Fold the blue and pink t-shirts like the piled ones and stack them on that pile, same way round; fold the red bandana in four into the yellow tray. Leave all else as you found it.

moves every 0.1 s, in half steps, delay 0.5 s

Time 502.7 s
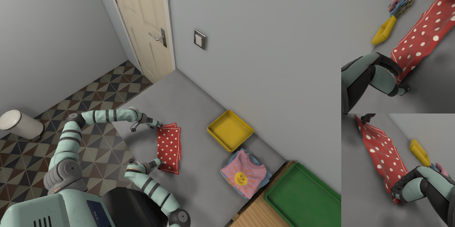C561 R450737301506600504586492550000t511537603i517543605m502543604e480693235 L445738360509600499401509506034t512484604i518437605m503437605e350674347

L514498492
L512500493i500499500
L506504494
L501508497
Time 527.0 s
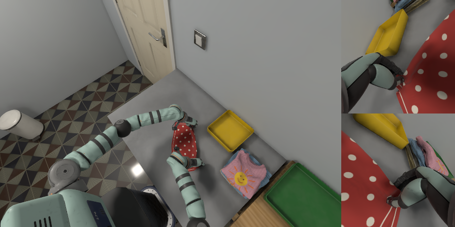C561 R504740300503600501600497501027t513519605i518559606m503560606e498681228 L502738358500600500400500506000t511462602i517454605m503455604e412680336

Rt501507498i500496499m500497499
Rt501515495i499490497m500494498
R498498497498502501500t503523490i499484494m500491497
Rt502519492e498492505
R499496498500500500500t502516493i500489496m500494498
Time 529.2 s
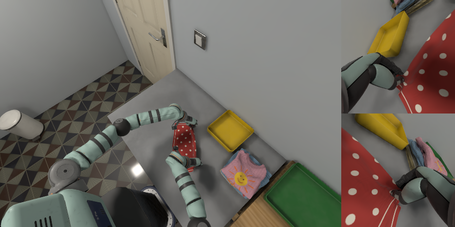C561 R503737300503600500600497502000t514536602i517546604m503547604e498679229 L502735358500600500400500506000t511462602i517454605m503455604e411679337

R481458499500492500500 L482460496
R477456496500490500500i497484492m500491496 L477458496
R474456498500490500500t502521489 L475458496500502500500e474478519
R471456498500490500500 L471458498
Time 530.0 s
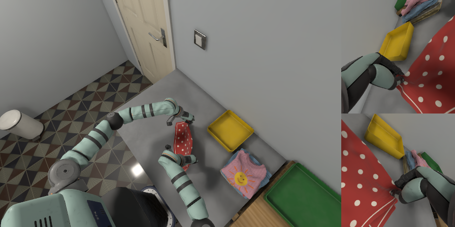C561 R495720301503600501599497514000t514536602i519545605m503547605e502671229 L496719357501600500400501507000t511462602i517454605m503455604e401672345

R465462499500490500500 L467464498500502500500
R464464497500488500500 L466466496
R464466497500488500500 L466468496
R464468497500490500500 L467468498499500498500
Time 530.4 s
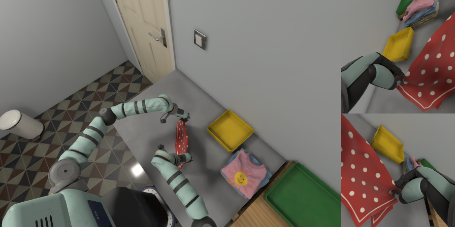C561 R489713301504600501597496522000t514536602i519545605m503547605e502667230 L490711358502600500400502508000t511462602i517454605m503455604e395669348

R464472497500490500500 L467472498
R465472499500490500500e492472511 L467474498500502500500
R467474498501492502500e492464511 L467476498
R469478497501492502500e491470512 L469478497
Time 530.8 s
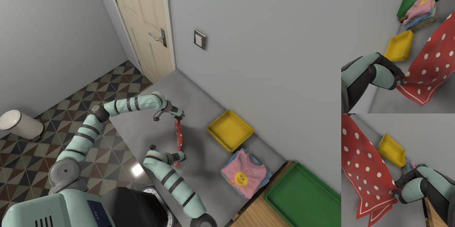C561 R481704301504600501595496531000t514536602i519545605m503547605e501660233 L481704358502600500400502508000t511462602i517454605m503455604e385664351

R470480496500492500500e491484509 L471482498
R471482498500492500500 L473482497
R474484498500494500500 L476484497499502498500
R477486496500496500500 L478486498
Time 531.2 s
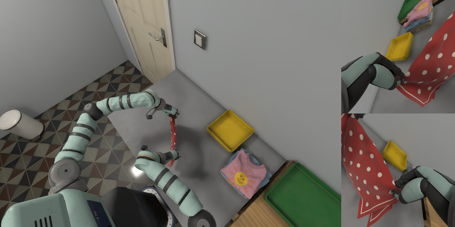C561 R474699302504600502593496537000t514536602i519545605m503547605e500655236 L475699358503600500400503509000t511462602i517454605m503455604e379661352

R486490496500496500500 L487490498500500500500
hold
hold
hold
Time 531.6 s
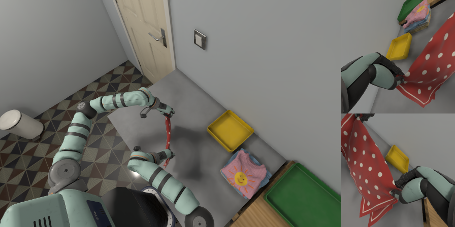C561 R467695302504600502590496543000t514536602i519545605m503547605e497649239 L468695358504600500401504510000t511462602i517454605m503455604e372658353

hold
hold
hold
hold
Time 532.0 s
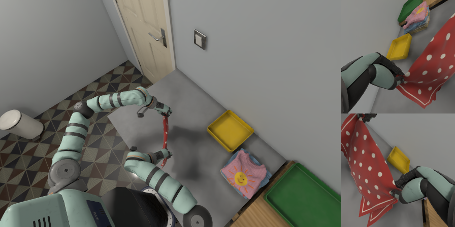C561 R465695302504600502589496544000t514536602i519545605m503547605e497648239 L467694358504600500401504510000t511462602i517454605m503455604e370657353

hold
R501510497500502500500 L501510497
R503522498 L503522496
R505526497500502500500 L505526497
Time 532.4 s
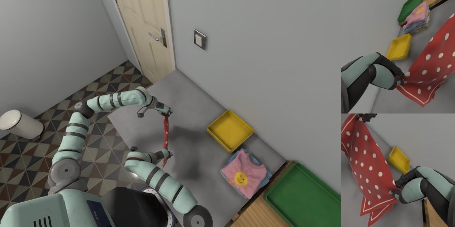C561 R465695302504600502589496544000t514536602i519545605m503547605e497648239 L467694358504600500401504510000t511462602i517454605m503455604e370657353

R507528496501504502500 L505526497
R510524497 L509524495
R511522496500504500500 L513522495
R518520495500506500500 L517518497
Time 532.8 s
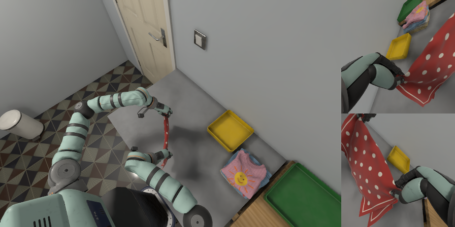C561 R466697302504600502590496544000t514536602i519545605m503547605e497650239 L467697358504600500401504510000t511462602i517454605m503455604e370659353

R523518496500508500500e507526492 L524516498501500502500
R532514496500508500500 L532514496
R537512496501510502500 L537512496
R539514497501510502500 L539512497501500502500
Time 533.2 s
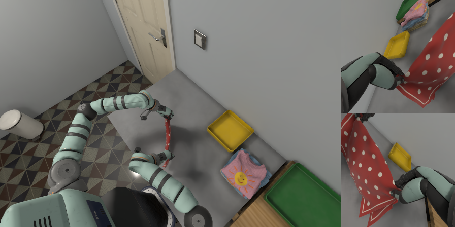C561 R468703302503600501591497541000t514536602i519545605m503547605e497654238 L469703358503600499401504510000t511462602i517454605m503455604e372662352

R539516497500510500500 L538514495
R537518496500510500500 L537518496
R532520496499510503500 L535520497503498501500
R532522496499510503500 L532522496
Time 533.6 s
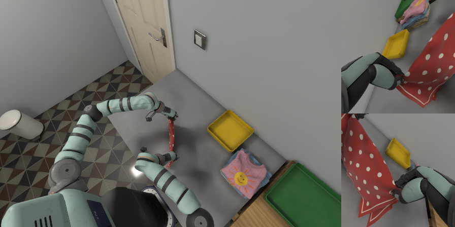C561 R473707301503600501593497536000t514536602i519545605m503547605e499658236 L475707358502600499401503510000t511462602i517454605m503455604e377665352

R533524498500510500500 L532524496500498500500
R532526496500510500500 L530524497501498502500
R529526495501510502500 L530526497
R530526497501510502500 L528526496
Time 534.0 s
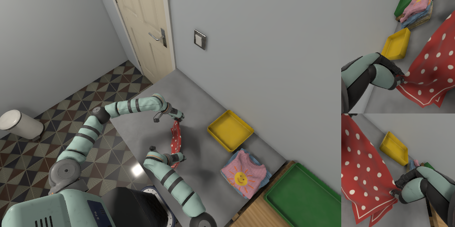C561 R483712301501600500596499528000t514536602i519545605m503547605e502662233 L484712358501600500400501509000t511462602i517454605m503455604e389669350

R528526496500510500500 L528526496500498500500
R526526497502510499500 L526526497
R523526496502508499500 L524524498502498499500
R523526496500508500500 L523524496
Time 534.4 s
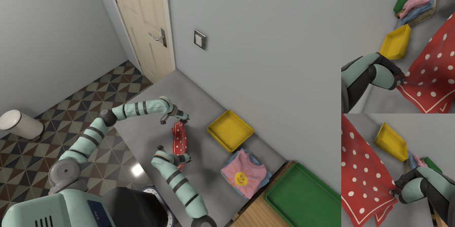C561 R490719301500600500598500520000t514536602i519545605m503547605e502666231 L491719358500600500400500508000t511462602i517454605m503455604e397672347

R521524497500508500500 L522524495502498499500
R519524497502508499500 L519524497
R519524497501508497500 L517524497
R516524496501508497500 L514522497
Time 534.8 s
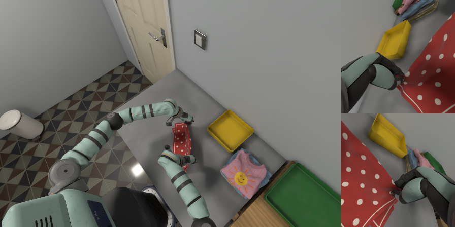C561 R495725301500600500599500514000t514536602i519545605m503547605e502669230 L497724358500600500400500507000t511462602i517454605m503455604e402674344

R512522498501508497500 L514522497
R511520499501508497500 L511520496
R510518497502506499500 L509516495
R504510495500504500500 L505508497
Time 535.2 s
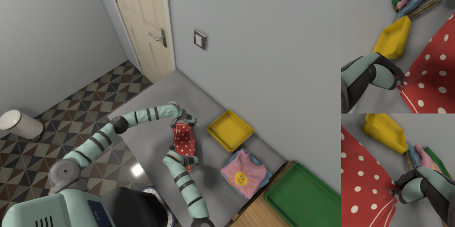C561 R501731301501600500600499507000t514536602i519545605m503547605e501673229 L502731357500600500400500506000t511462602i517454605m503455604e410677338

L501500497
R499496498
hold
hold
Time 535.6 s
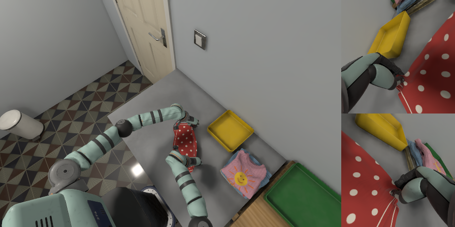C561 R503737301502600500600498501000t514536602i519545605m503547605e499676230 L505737357500600500400500506000t511462602i517454605m503455604e415679334

hold
L497494495
hold
hold
hold
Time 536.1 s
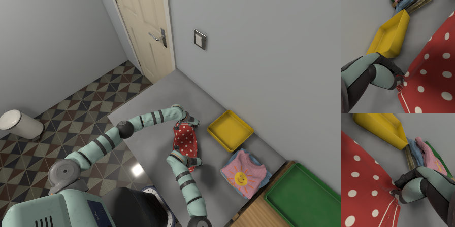C561 R504737301502600500600498500000t514536602i519545605m503547605e499676230 L505737357500600500400500506000t511462602i517454605m503455604e416679334

R501498497
R501500497
R501502497501500497500t501515494i498489495m500494497
R503500496t500502499i498498499m500499499
R503498498t499491502i499507500m500505500
R503496498t499492502i499505500m501503500
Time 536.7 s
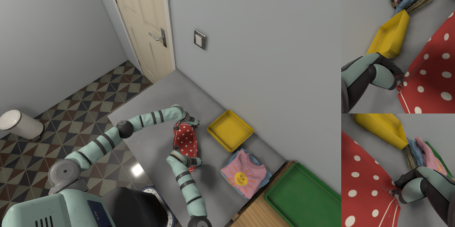C561 R504737301502600500600498501000t514536602i519545605m503547605e499676230 L505737357500600500400500506000t511462602i517454605m503455604e415679334

R505496497t500486502i500511500m501509500
R505496497t500494501i500504501m500503501
R505496497t500492500i500507500m500507500
R505496497t500498500i500502500m500502500
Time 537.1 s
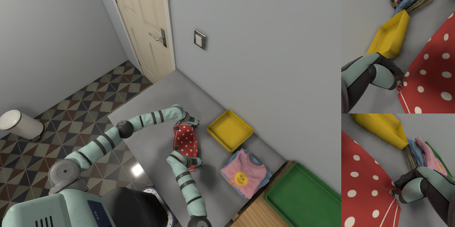C561 R504738301503600500600497501000t513536603i518546605m503548605e499677230 L505737357500600500400500506000t511462602i517454605m503455604e415679334

R508498498t500494500i500506500m500506500
R508498498t500498500i500502500m500502500
R507496496t500494500i500505500m500505500
R507496496t500496500
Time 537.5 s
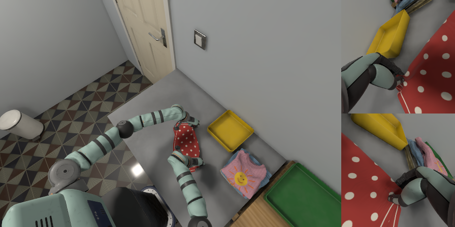C561 R506738301503600500600497501018t513524605i518555605m504555605e499677230 L505737357500600500400500506000t511462602i517454605m503455604e415679334

R506496499
R508496498
R508496498
R510496497
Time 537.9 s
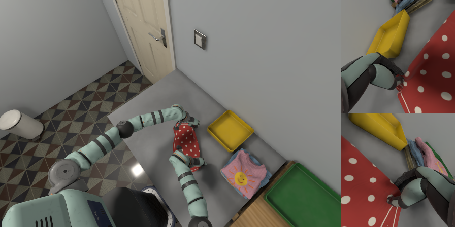C561 R507738301503600500600497501026t513520605i518559605m504559605e499677229 L505737357500600500400500506000t511462602i517454605m503455604e415679334

R510496497
R509496495
R505496497
R501494497t500501500i500499500m500499500
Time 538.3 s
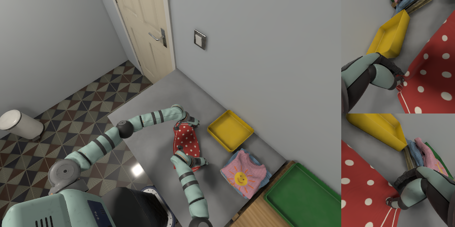C561 R509738301503600500600497501033t512516605i518562605m504562605e500676229 L505737357500600500400500506000t511462602i517454605m503455604e415679334

R499490498
R499486498t500502500
R498480497t500505499i500498500m500499500
R498478497t500501500i500499500
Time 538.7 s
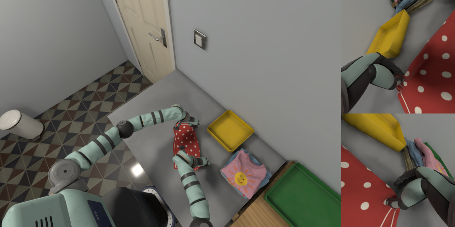C561 R512738301503600500600497500033t512516605i518562605m504562605e500676228 L505737357500600500400500506000t511462602i517454605m503455604e415679334

R501484497
hold
hold
hold
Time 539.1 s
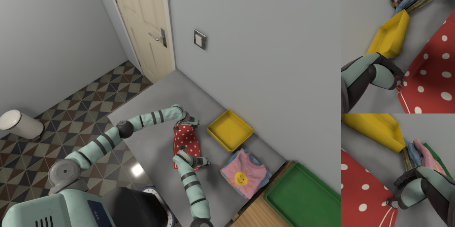C561 R512736301503600500600497501031t513518605i518561605m504561605e501675228 L505737357500600500400500506000t511462602i517454605m503455604e415679334

R489496497
R481496499i500501500
R479498500500502500500t500505499i500498500m500499500
R478498498t500501500i500499500m500498500
R481498499500502500500t500503500i500498500m500499500
